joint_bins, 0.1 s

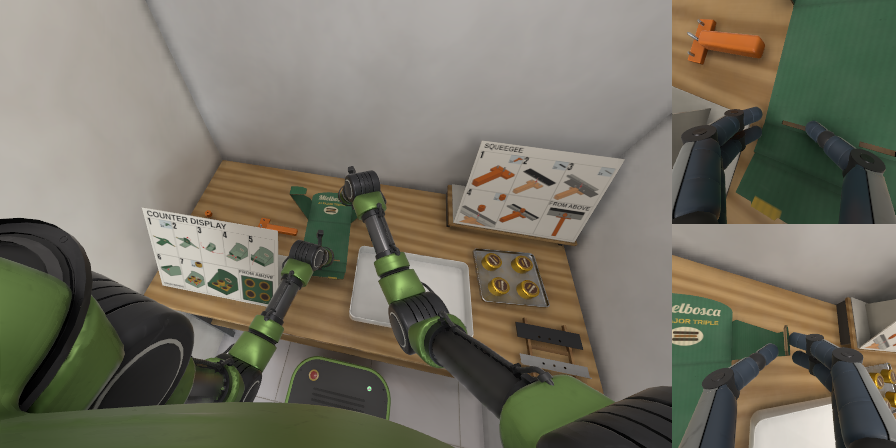R joints -29 26 76 4 -72 93, 680 29 187, 60 -34 -73, 9 -88 48, 13, tips 0 -15 145, 12 13 147, -12 16 146. L joints -11 -8 96 11 -60 99, 494 193 32, 35 43 -83, 24 -90 -36, 48, tips 0 33 146, 12 -32 147, -12 -32 147. Torso joints 751. Base. Head 12 58. Camera 99 15 922, 52 11 -85, 21 -98 0

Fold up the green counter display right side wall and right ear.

130 128 135 136 121 130 75 128 123 128 128 133 128 128 133 128 128 128 128 128 128 128 118 128 128 128 128 128 128 128 128 128 128 128 128 128 128 128
